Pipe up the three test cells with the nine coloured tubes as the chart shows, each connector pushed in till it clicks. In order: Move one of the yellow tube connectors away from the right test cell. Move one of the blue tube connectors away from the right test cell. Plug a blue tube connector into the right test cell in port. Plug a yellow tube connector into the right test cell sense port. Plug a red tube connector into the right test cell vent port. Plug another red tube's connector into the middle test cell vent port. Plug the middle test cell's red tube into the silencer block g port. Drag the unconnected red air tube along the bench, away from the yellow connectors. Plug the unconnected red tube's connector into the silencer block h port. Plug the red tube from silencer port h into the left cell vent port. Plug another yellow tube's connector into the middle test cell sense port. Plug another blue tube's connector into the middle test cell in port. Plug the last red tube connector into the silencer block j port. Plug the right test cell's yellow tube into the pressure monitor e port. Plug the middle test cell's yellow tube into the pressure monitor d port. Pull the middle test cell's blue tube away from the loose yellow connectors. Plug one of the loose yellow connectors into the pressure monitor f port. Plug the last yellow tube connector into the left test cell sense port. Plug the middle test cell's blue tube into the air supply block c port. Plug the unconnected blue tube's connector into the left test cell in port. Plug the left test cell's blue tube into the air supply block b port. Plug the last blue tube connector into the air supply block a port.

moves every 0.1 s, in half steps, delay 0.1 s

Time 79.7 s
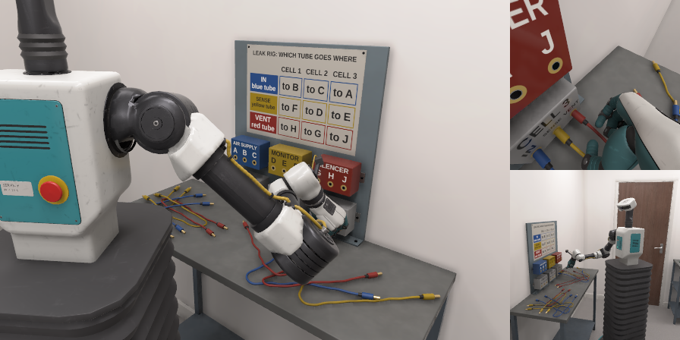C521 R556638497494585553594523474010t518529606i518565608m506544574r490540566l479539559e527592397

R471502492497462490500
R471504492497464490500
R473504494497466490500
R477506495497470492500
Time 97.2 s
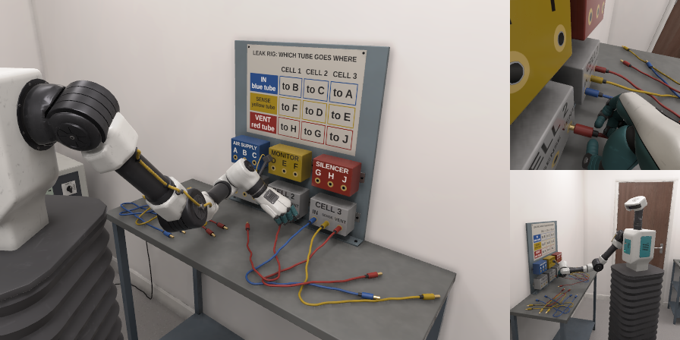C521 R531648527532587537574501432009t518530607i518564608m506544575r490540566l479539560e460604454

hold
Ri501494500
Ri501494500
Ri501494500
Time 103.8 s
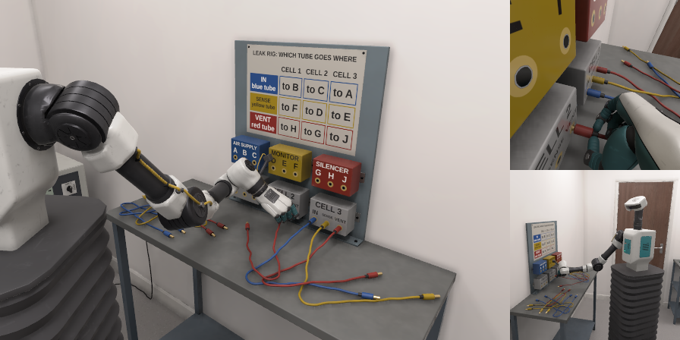C521 R531647527532587537574501432001t518534606i519557608m507543565r490541557l479540552e460603456

R501494510
R504492512
R506492513m500501499r500501499
R504494514
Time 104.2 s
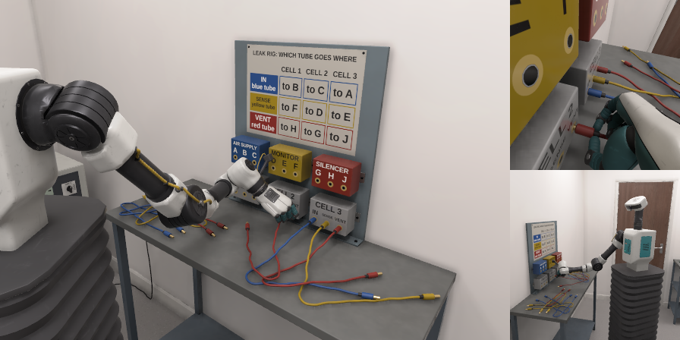C521 R532647528532587536573501432001t517535606i519558608m507544563r490542557l478541551e460602457

R504494516500498500500
R504494514
R506494511
hold
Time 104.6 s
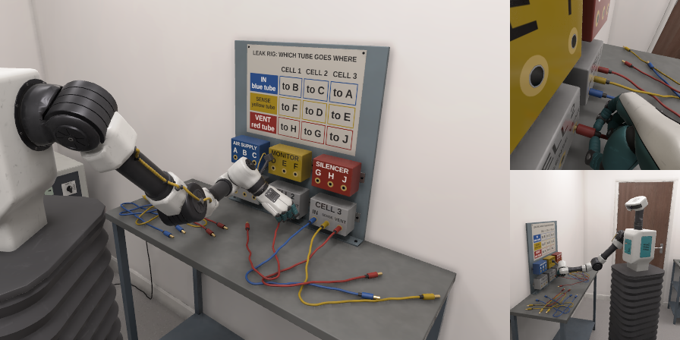C521 R532647528532588536574501432001t516535606i519557608m507545562r490542556l478541551e460601458

hold
hold
hold
hold
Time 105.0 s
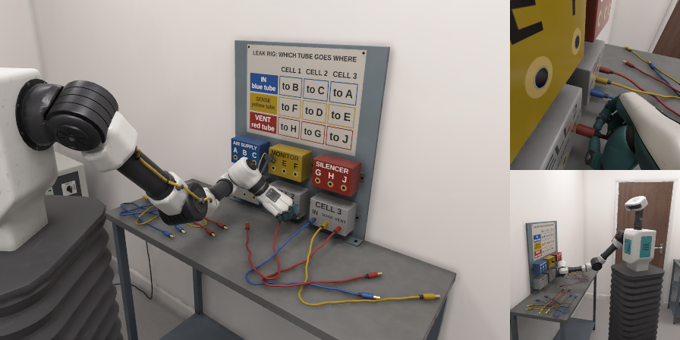C521 R532648529532588536574501432001t516535606i519557608m507545562r490542556l478541551e460601458

R499494504t502504498i501495497
R498496498t500500499i500499500
R498496498t500498500i500502500
Rt499495501i499504500
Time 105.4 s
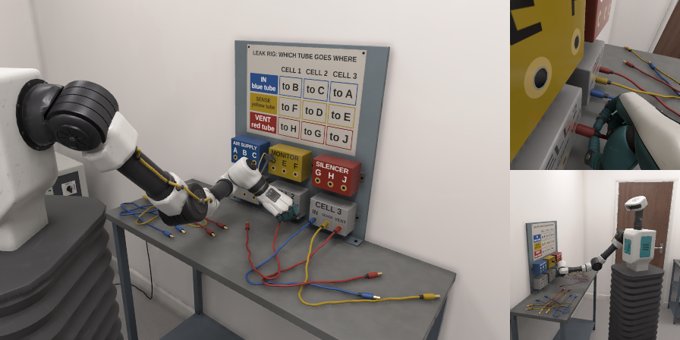C521 R532648529532587537574501433002t517534606i519557608m507545562r490542556l478541551e460602457

Rt500493502i499508500m500499503r500499502l500499501
Rt500496500i499508499m500499506r500497503l501497503
Rt501499500i500505500r500499506l501498505
Ri500501500m500500506r500499504l500499503
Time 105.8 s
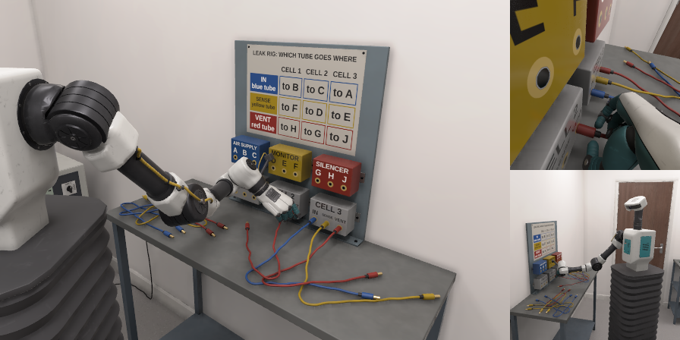C521 R532647529532587537574501433012t516528607i517566607m507544566r490540559l479539553e460602458

Rm500500506r500500503l500500502
R493482495500498500500i500499500r500500502l500500502
R488458489500496500500i500499500m500500503r500500502
R476446485498486498500r500500502
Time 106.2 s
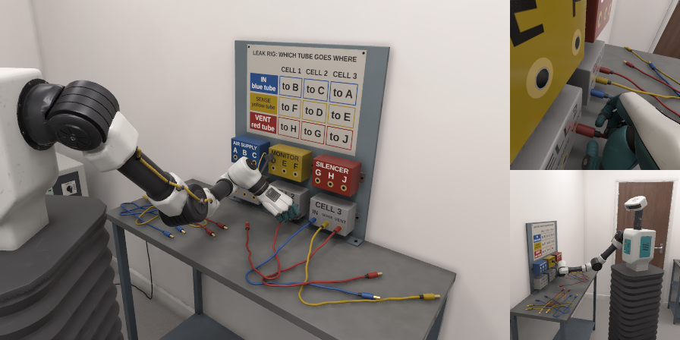C521 R532646529531588537575501433011t517529607i518566608m507544573r490540563l478539557e461603455

R461452483496474499500r500500502l501500502
R447470483496466501500r500500502
R441482484496462501500r500500502
R437496484496460501500l500500501
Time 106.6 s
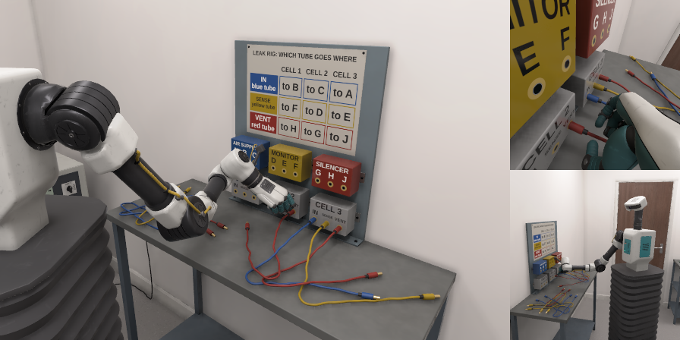C521 R523638526524588540586500448010t517529607i518565608m507544574r490540565l479539559e461609444

R437508484496460501500
R435518483494462501500
R435520483494462503500
R437520484496462503500
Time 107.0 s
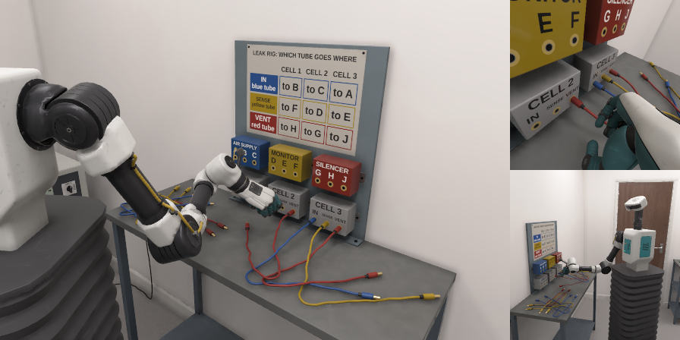C521 R510640523513590542596499474010t517529607i518565608m507544574r490540566l479539559e457614431

R443520484496464503500
R456524486496470501500
R471532492498478500500
R485530496500486502500
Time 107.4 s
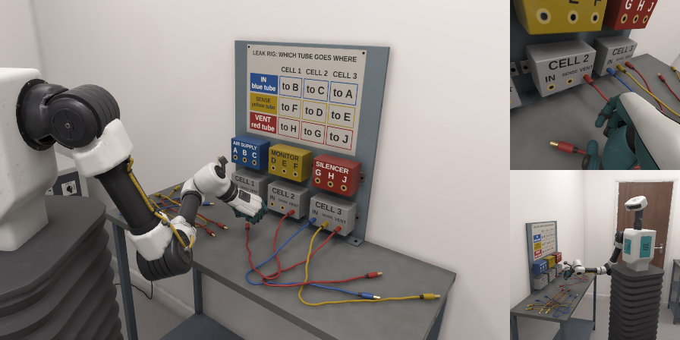C521 R499645520502591541600499497010t517529607i518565608m507544574r490540566l479539559e455616423

R494514499
hold
hold
hold
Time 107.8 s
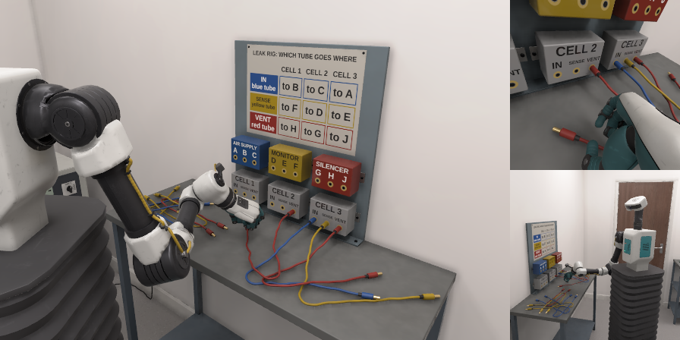C521 R498649519499591541600500501010t517529607i518565608m507544574r490540566l479539559e455616421

hold
R498498500
R498498502
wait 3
R499514518500498498500
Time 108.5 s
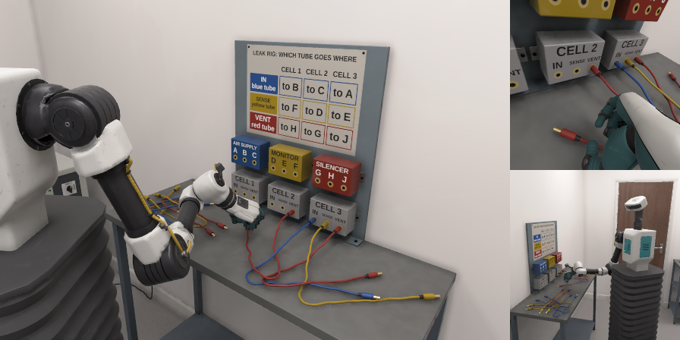C521 R498649520499591541600500501010t517529607i518565608m507544574r490540566l479539559e455616422

R499530535
R499540536500498500500
R497540525500498500500
R499536510
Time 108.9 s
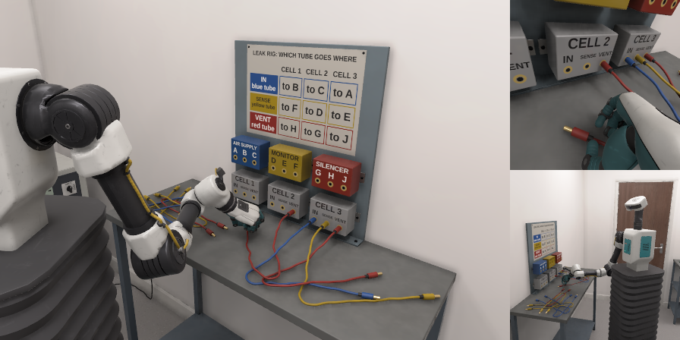C521 R498657526499591541600500503010t517529607i518565608m507544574r490540566l479539559e451617428

R498528502
R498514498
hold
hold
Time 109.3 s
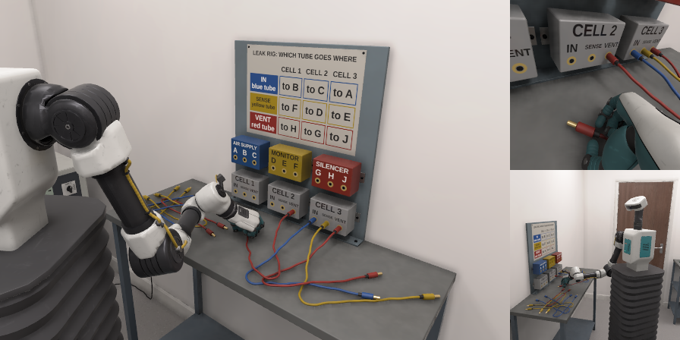C521 R498660526499591541600500503010t518530606i518565608m507544574r490540566l479539559e450617429

hold
Rt500504500i501495500
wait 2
Rt499502500i500495500
Ri500495500
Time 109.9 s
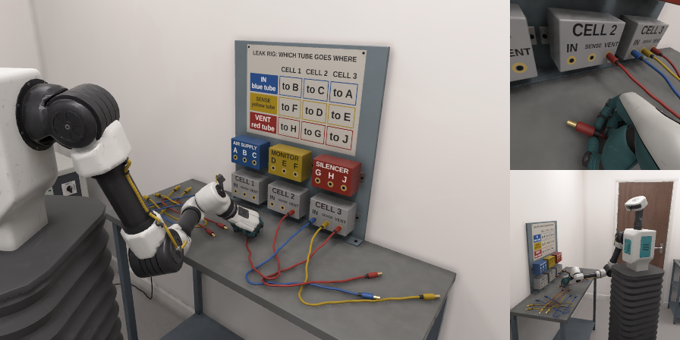C521 R498660526499591541600500503004t518533606i519560608m507544574r490540566l479539559e450617429

Rt499498500
Rt499496500i500495500
Rt500501500i500499500
Rt501505499i501496498m500500498r500501498l500501498
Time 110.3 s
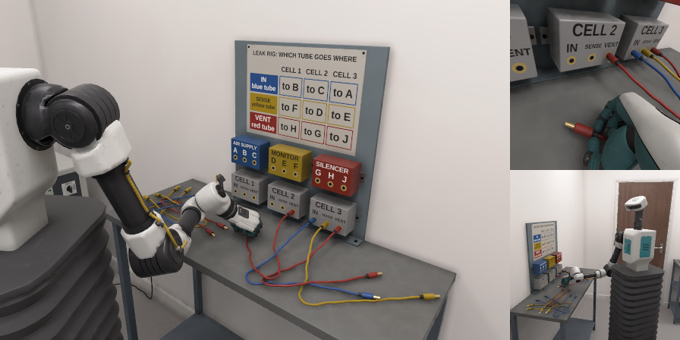C521 R498660526499591541600500503003t518532606i519555608m507544574r490540566l479539559e450617429

Rt501510497i501494496m500500497r500500497l501500497
Rt501509496i502493495l501500497
Rt500510496i501492496m500500497r500500497l501501497
Rt500506498i501495498m500500497r500500497l501500498
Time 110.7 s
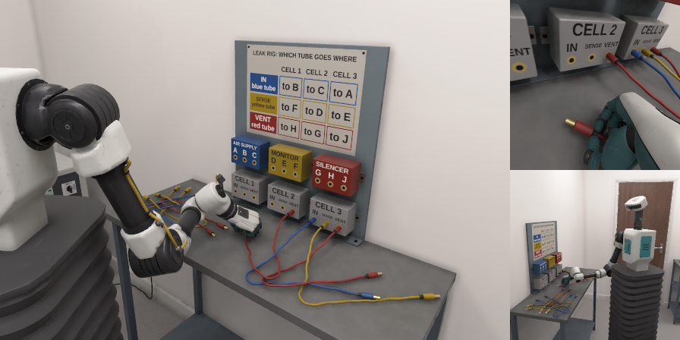C521 R498661526499591541600500503000t518535605i519555607m507544571r490540563l479539557e450617429

Rt500505498m500500497r500500497l500500498
Rt500506497i501494497m500500497r500500497l500500498
R500494500t500508496i501493496m500500497l500500498
R504468497502504500500t500509496i501492496m500500497r500501497l500501498
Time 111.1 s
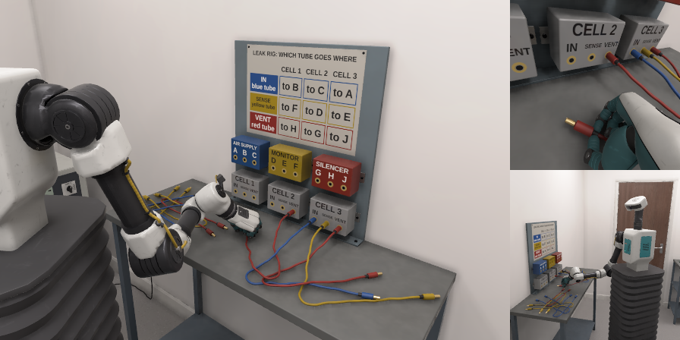C521 R498661526499591541600500503000t518535606i519555607m507544567r490540560l479540554e450617429

R513438494504510499500t500508497m500500497l500501498
R534422481508520497500t500505498i501495498m500500497
R556424470512530496500t500504498i501496498m500501498r499501499l500501499
R572426464514536496500
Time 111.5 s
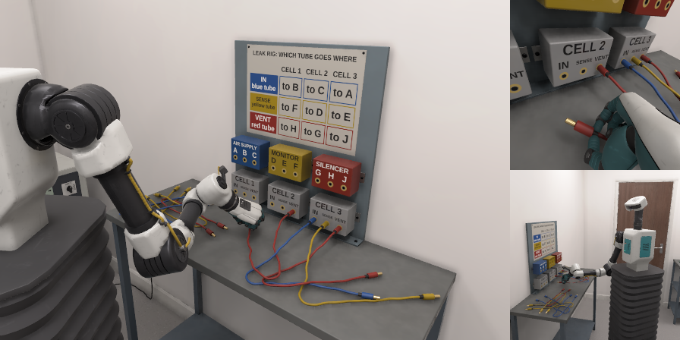C521 R505647523506589545599499490000t518535606i519555608m507544563r490541557l479541552e456615426

R575428461512536496500r500502499
R573430462511536494500m500500501
R575428461511536494500
R573430462511536494500
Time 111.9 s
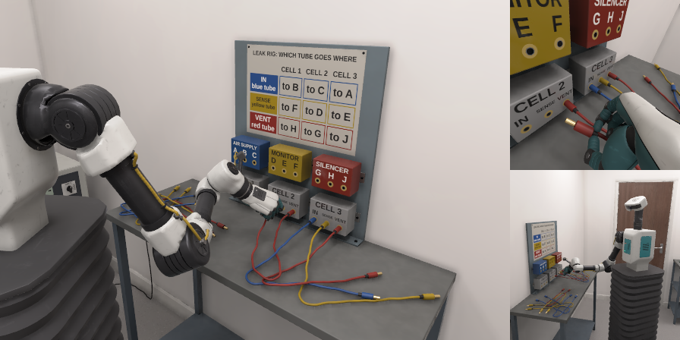C521 R520635516519585549595498468000t518535606i519555608m507545563r490543556l478541551e469609424

R573430462511536494500
R570436464512534496500
R565442471512532496500
R551468489510524497500
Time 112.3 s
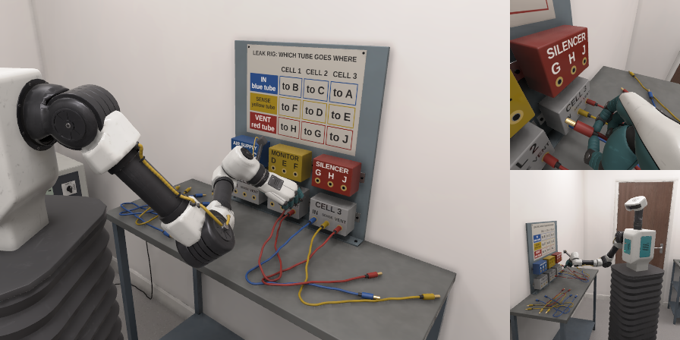C521 R536622509534580550584499445000t518535606i519555608m507545564r490543556l478541551e482600422

R537490507506516497500
R518500512
R503498506
R498496500500500500500
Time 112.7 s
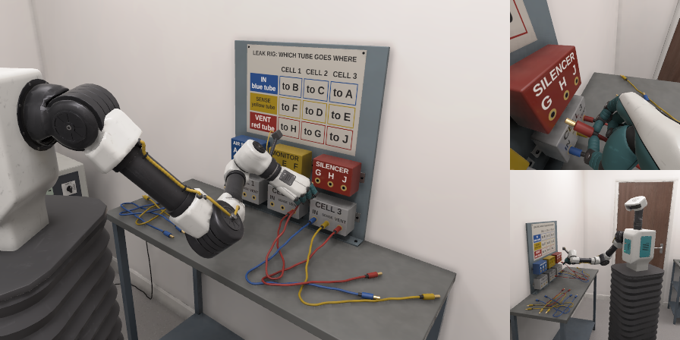C521 R543620509539578549578500438000t518535606i519555608m507545564r490543556l478541551e482600426

hold
hold
R507498505500502500500
R514498512498504502500
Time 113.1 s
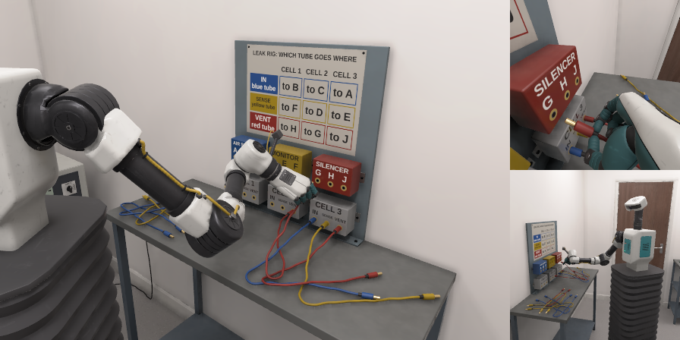C521 R543620509539578549578500437000t518535606i519555608m507545564r490543556l478541551e482600427

R514498514
R512496512
R509496509500502500500
R505496507
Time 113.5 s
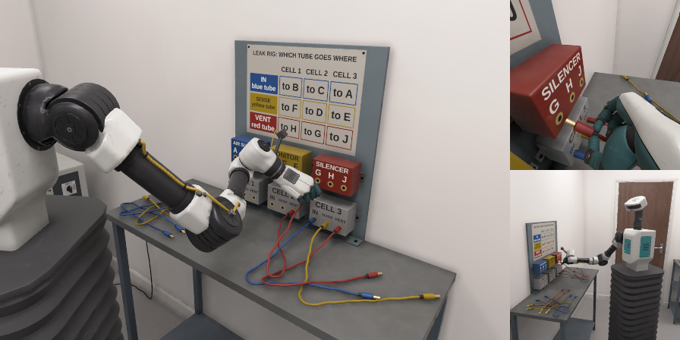C521 R546620512539579548577501436000t518535606i519555608m507545564r490543556l478541551e481599432

R503496508
R503494508498500500500
R501488504493500505500
R498484500486500512500
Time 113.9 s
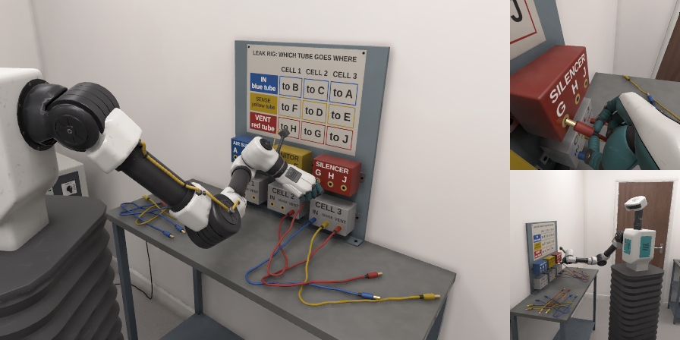C521 R547620514538580546576501435000t518535606i519555608m507545564r490543556l478541551e480599435

R496478499478500519500
R496476499473500522500t501505498i501495498
R498478500478500517500t501506497i501494497
R498482502486500512500t501507497i501493497m500500499
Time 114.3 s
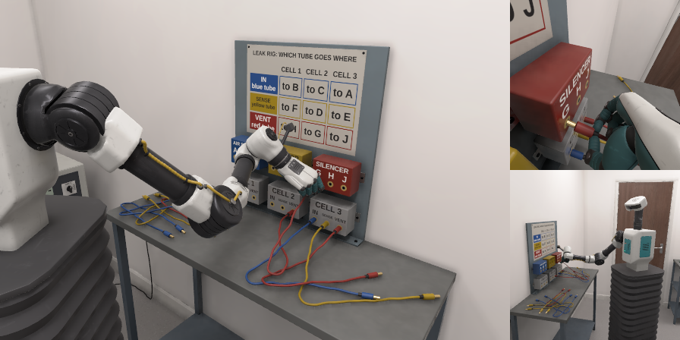C521 R547617513528590534576501435000t517535606i519555608m507545564r490543556l478541551e481595443

R501484504489498508500t501508496i501492496
R501484504491498507500t502509496
R500488502495500505500t502510495i502491495
hold
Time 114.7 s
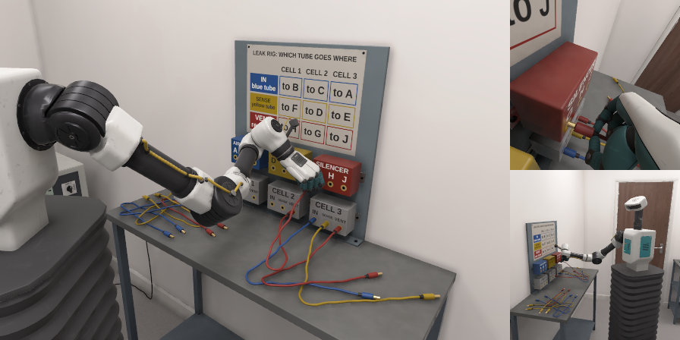C521 R547615513522594527577501436000t517535606i519555608m507545563r490543556l478541551e481593447

hold
Ri501490494
hold
R499494508
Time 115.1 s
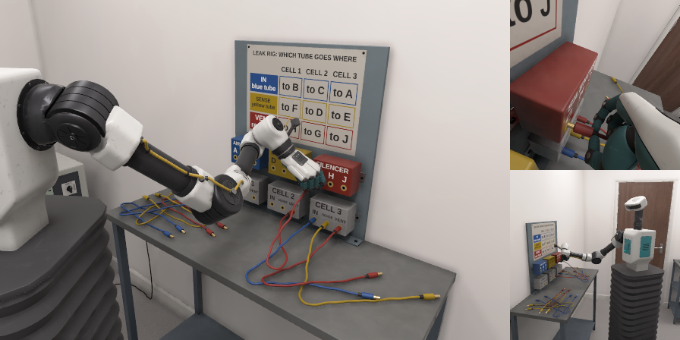C521 R547615512522594526576501435000t518536606i523555609m507545563r490543556l478541551e481593447

R500492514
R501490520
R503490522
R505490523
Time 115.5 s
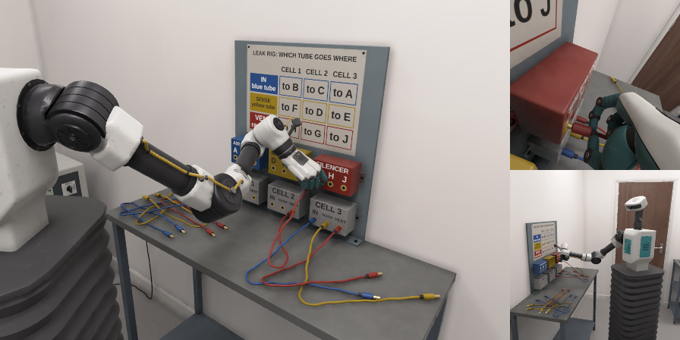C521 R547615513522594526575500434000t518535606i525555609m507545563r490543556l478541551e480592450

R506490525
R504492528
R503494524
R501494520
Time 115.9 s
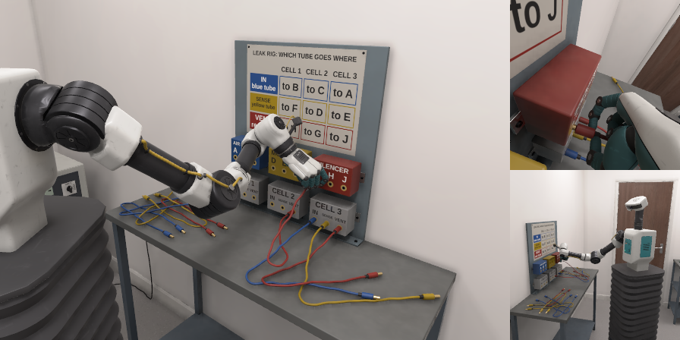C521 R548614515522594526576501434000t515535605i526556610m507545563r490543556l478541551e479591452

R500494514
hold
R499494510
hold
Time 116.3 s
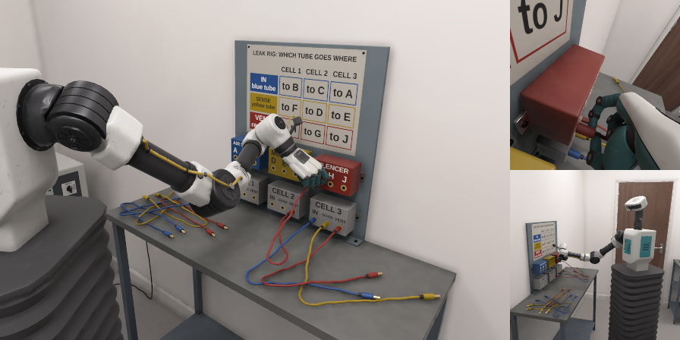C521 R549615516522594526576501435000t515535605i526556610m507545563r490543556l478541551e479591453

hold
R499496506t503509497i494490494m500500501
R500496500t503503499i493498496m500499505r499500503l501499502
Rt503496501i494505498m499499509r500497505l501498506
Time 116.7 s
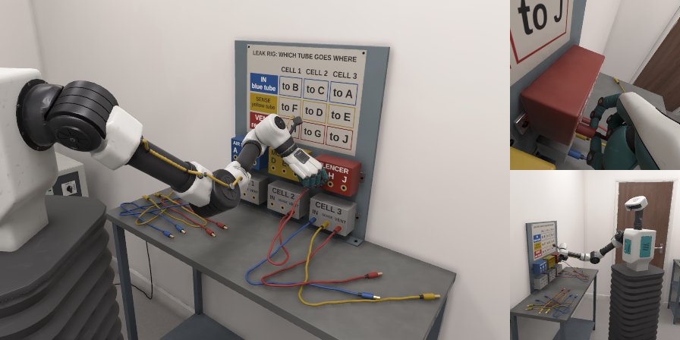C521 R549614516522594527576501435000t514535606i520557609m507545564r490543557l478541552e480591452

R498498498t503493502i498508499m499501508r500498505l501498507
Rt503493503i498508500m500500506
Rt502495500m500500502r500500502l500500503
Rt500499499i499502500m500500501r500500502
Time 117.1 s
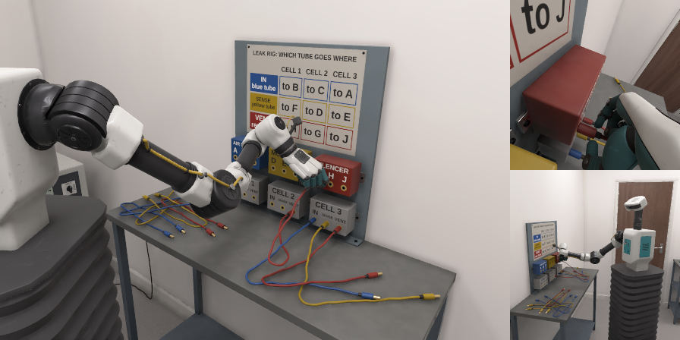C521 R549615516522594527576501435012t518528608i517565608m506544573r490541562l479539558e480591451

R498496498m500500501r500500502
Ri500499500r500500502l500500501
Rt500500501i500500502
Rt501494509i498508511
Rt500480517i497524517
Rt499469516i498533513r500500501
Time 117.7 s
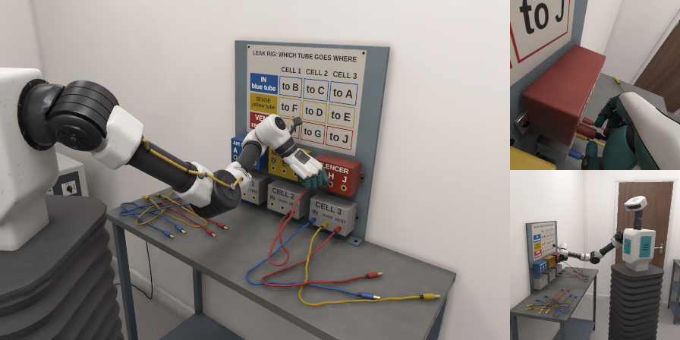C521 R549615516522594527576501435018t518525612i516571616m506544574r490541565l479539560e480591451

Rt500470508i500526505
Rt498479500i501514499
Rt498489498i501506498
hold
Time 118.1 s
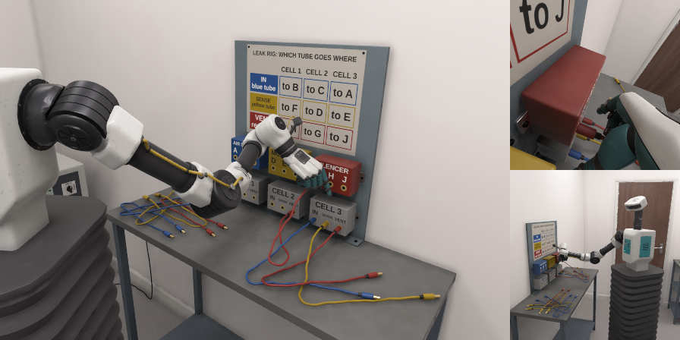C521 R549615516522594527576501435067t517491624i515603625m506544574r490540566l479539560e480591451

Ri500503499
hold
R492480497500498500500t500511501i500488500
R481452497498496498500t500516501i500488501
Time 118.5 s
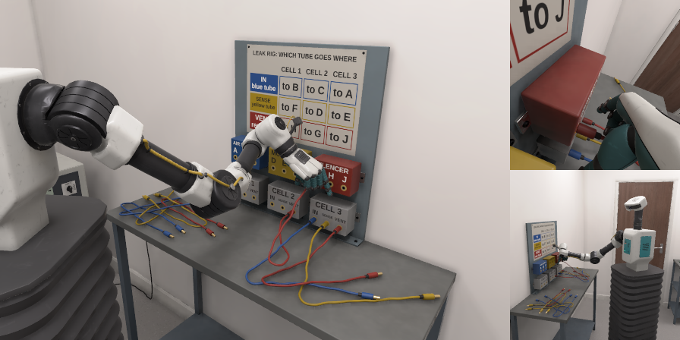C521 R548614516522594527577501436068t515490624i515601625m506544574r490540566l479539560e480591451

R456444506496492499500t500515501i500487501
R425462527496486501500t500512500i500488500
R403496542494480503500t500513500i500488500
R399522546494478503500t500513500i500490500
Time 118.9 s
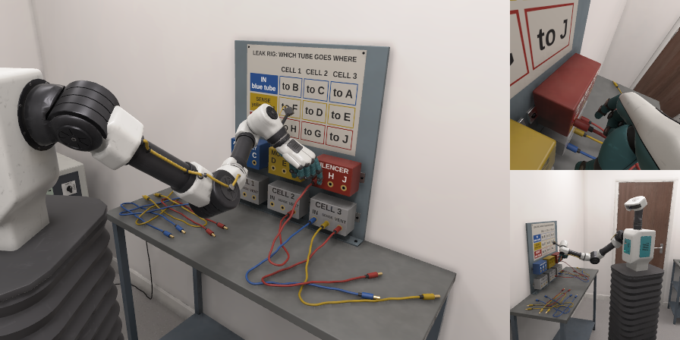C521 R538607519520594526581499441043t515507624i515585626m506544574r490540566l479539560e475594455

R409544545494478503500t500511500i500488500
R417560544494476503500t500509500i500488500
R425568543494472503500t500509500i500488500
R427570544496470503500t500509500i500494500
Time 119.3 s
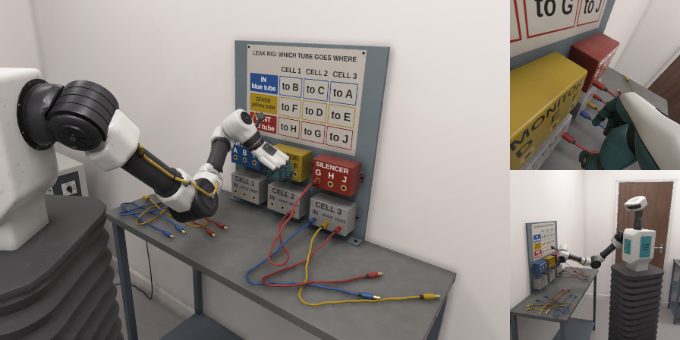C521 R520617529514596525590498456022t515520624i515571626m506544574r490540566l479539560e461601458

R426566551498468502500t500500499i500497499
R425554555500464502500t500506499i501491498m500499499r500500499l500500499
R421540557500460500500t500501500i500497500m500499500r500500501l501500500
R419522558502460498500t500508499i500493499m500500499r500500499l500500499
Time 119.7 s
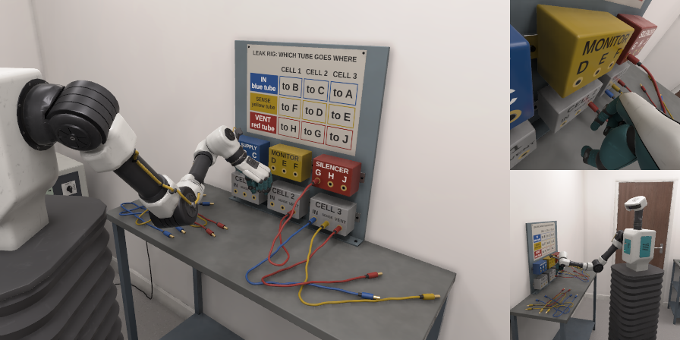C521 R505630540506597525598499479011t515526624i516562625m506544573r490540565l479539559e450605459

R415508558502462498500t501513497i501489497m500500497r500500497l500500497
R413500557502460500500t499501500i499503500m500500501r500500501l500500501
R412500553500460500500t500496501r500500502l500500501
R414504548498460500500t499493502r500500502
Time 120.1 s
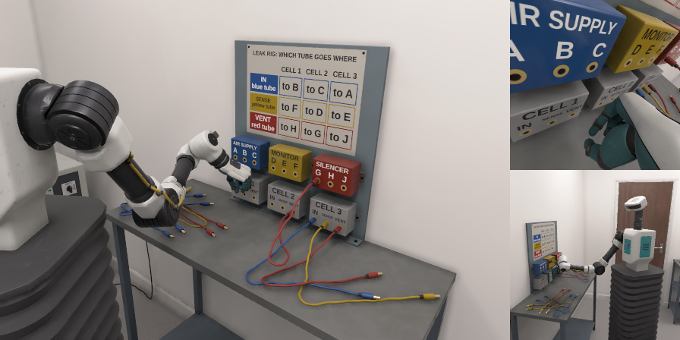C521 R487633552500596526600498507002t515534623i516558624m507543573r490540565l479539559e439606462

R416510548498462500500t500497501
R422516547498462500500
R433518544498466502500
R447516542498472502500
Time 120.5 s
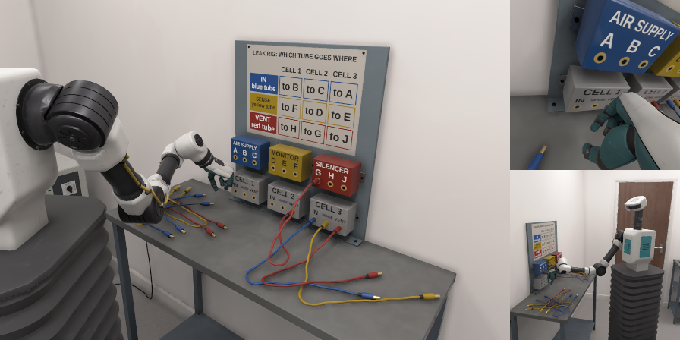C521 R471636562493597523594499533010t515529624i515564625m507543574r490540566l479539560e431604466

R466508529500482502500
R482504513500490500500
hold
hold
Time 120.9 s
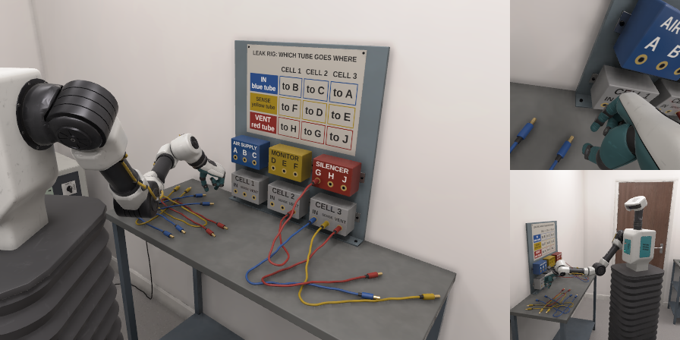C521 R465638567490597521590500544010t515529624i515564625m507543574r490540566l479539560e429603468

hold
hold
B499501501
B494506510
R498494498 B484514526
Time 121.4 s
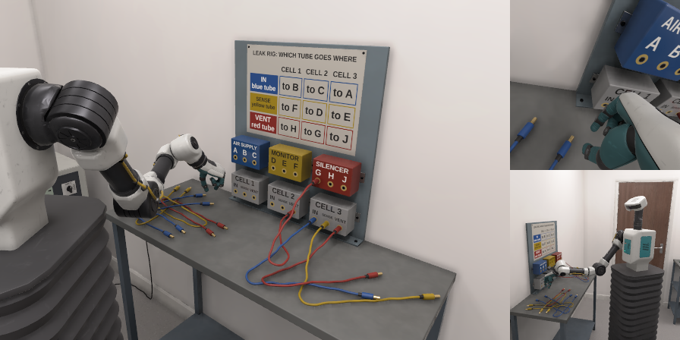C521 R464638567490597521590500544010t515529624i515564625m507543574r490540566l479539560e428603467

B475522541
B470526548
B471525547
B478520536
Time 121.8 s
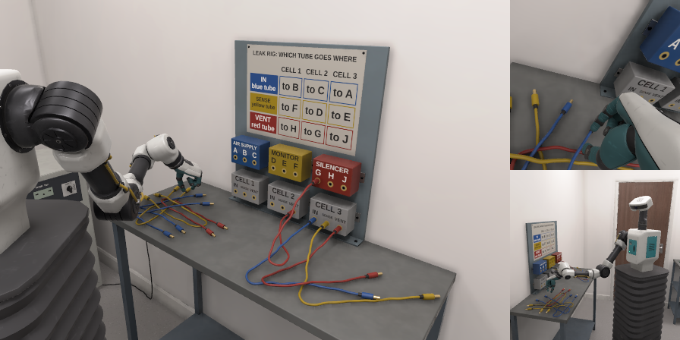C521 R434638565487597520583500555010t515529624i515564625m507543574r490540566l479539560e409603461

B488511519
hold
hold
hold
